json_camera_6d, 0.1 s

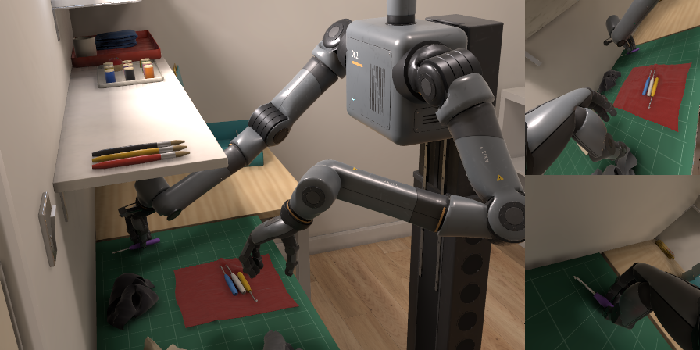R -342 185 1648, 8 92 39, -60 -27 76, 9, tips 17 31 123, 24 58 124, 6 56 125, -13 52 121. L 22 190 1218, 6 92 38, 94 8 -34, 50, tips 17 -13 124, 27 -80 125, 6 -80 125, -16 -80 121. Base. Camera 1581, -6 -92 -38
{"right": {"position": [-0.342, 0.185, 1.648], "rotation": [-0.798, 0.292, -0.528, -0.598, -0.268, 0.756], "gripper": 0.009, "thumb": [0.017, 0.031, 0.123], "index": [0.024, 0.058, 0.124], "middle": [0.006, 0.056, 0.125], "ring": [-0.013, 0.052, 0.121]}, "left": {"position": [0.022, 0.190, 1.218], "rotation": [0.343, -0.378, 0.860, 0.938, 0.082, -0.338], "gripper": 0.050, "thumb": [0.017, -0.013, 0.124], "index": [0.027, -0.080, 0.125], "middle": [0.006, -0.080, 0.125], "ring": [-0.016, -0.080, 0.121]}, "base": [0.000, 0.000, 0.000]}

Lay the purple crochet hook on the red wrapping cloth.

{"right": {"position": [-0.337, 0.175, 1.639], "rotation": [-0.798, 0.291, -0.528, -0.598, -0.268, 0.756], "gripper": 0.000, "thumb": [0.018, 0.042, 0.120], "index": [0.024, 0.053, 0.123], "middle": [0.006, 0.052, 0.123], "ring": [-0.013, 0.052, 0.121]}, "left": {"position": [0.022, 0.190, 1.218], "rotation": [0.343, -0.377, 0.860, 0.938, 0.082, -0.338], "gripper": 0.050, "thumb": [0.017, -0.014, 0.124], "index": [0.027, -0.081, 0.125], "middle": [0.006, -0.080, 0.125], "ring": [-0.016, -0.080, 0.121]}, "base": [0.000, 0.000, 0.000]}
